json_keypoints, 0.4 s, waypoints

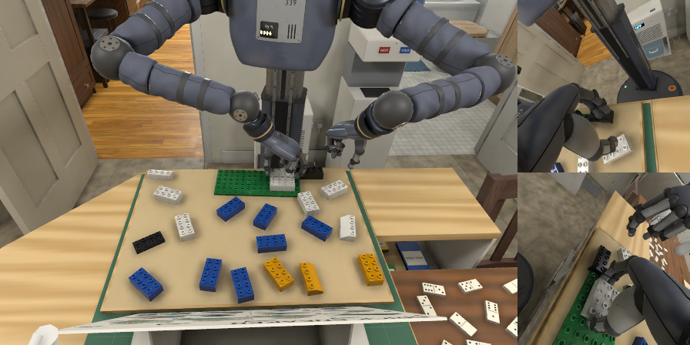R 349 61 42, 4 -1 -100, -17 98 -1, 57, tips 15 9 125, 23 81 125, 6 81 125, -10 43 56, -22 42 51. L 330 210 100, 0 0 -100, 74 67 0, 39, tips 15 -20 124, 24 -74 125, 6 -74 126, -10 -40 66, -21 -39 60. Base. Camera 1032 123 618, -75 -14 -65, -20 98 2
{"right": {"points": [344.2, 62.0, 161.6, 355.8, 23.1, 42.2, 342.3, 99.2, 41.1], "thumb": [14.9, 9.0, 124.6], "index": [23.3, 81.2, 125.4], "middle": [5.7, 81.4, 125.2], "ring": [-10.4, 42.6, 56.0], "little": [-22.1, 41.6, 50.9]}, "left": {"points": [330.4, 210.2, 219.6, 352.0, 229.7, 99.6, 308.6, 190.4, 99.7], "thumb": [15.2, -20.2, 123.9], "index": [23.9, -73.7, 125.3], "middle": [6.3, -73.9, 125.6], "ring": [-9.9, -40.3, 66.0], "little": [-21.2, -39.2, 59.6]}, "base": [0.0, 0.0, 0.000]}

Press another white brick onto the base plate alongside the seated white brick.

{"right": {"points": [346.1, 63.4, 142.8, 353.0, 32.1, 23.1, 341.9, 93.5, 22.6], "thumb": [18.0, 50.8, 114.5], "index": [21.8, 58.7, 121.4], "middle": [5.4, 62.1, 120.2], "ring": [-10.7, 42.9, 55.7], "little": [-21.8, 41.5, 50.6]}, "left": {"points": [331.0, 210.6, 219.2, 352.6, 230.1, 99.1, 309.0, 190.7, 99.3], "thumb": [15.3, -20.0, 123.9], "index": [24.2, -73.7, 125.3], "middle": [6.0, -74.4, 125.0], "ring": [-10.0, -40.8, 66.1], "little": [-20.9, -39.2, 60.1]}}
